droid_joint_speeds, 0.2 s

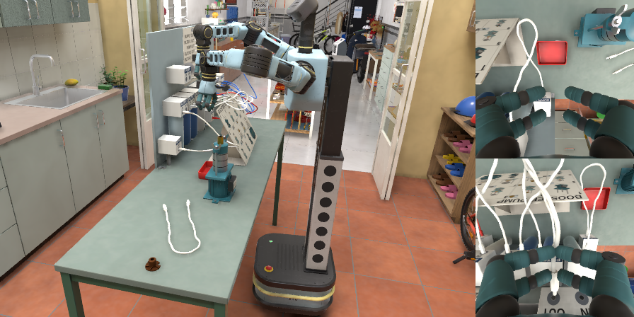R joints 119 7 -108 67 122 -90 -30, 510 -8 376, -1 0 -100, 9 100 0, 0, tips 19 -6 107, 19 7 107, -19 10 107, -19 -11 107. L joints 123 54 -117 113 104 -81 -41, 452 216 298, 8 -1 -100, 9 100 0, 22, tips 18 19 109, 19 -19 109, -19 -19 109, -19 20 109. Torso joints 789. Base. Camera 143 1658 722, 11 -91 -40, -99 -13 3

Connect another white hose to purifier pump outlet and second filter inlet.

[0.00, 0.01, -0.01, 0.00, 0.00, 0.01, -0.02, 1.00, 0.000, 0.000, 0.000, 0.000, 0.000, 0.000, 0.000, 0.000, 0.000, 0.000, 0.000, 0.000, 0.00, -0.01, 0.00, -0.01, 0.00, 0.00, 0.00, 0.80, 0.000, 0.000, 0.000, 0.000, 0.000, 0.000, 0.000, 0.000, 0.000, 0.000, 0.000, 0.000, 0.000, 0.000, 0.000, 0.00]
